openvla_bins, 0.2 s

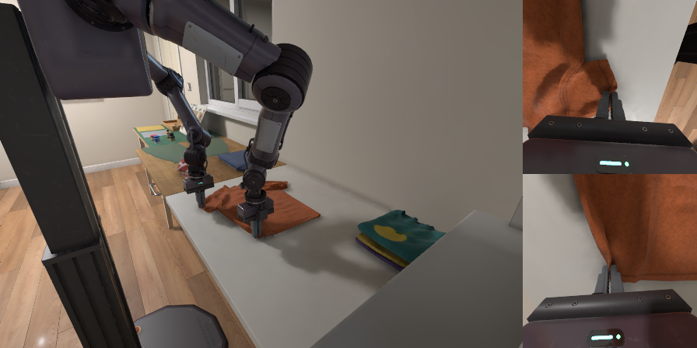R -16 200 790, 2 92 39, 83 -23 51, 3. L -247 126 972, 1 92 39, -83 23 -51, 4. Base. Camera 1305, -1 -92 -39

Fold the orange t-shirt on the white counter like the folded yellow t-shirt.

128 128 128 128 128 128 12 128 128 128 128 128 128 13 128 128 128
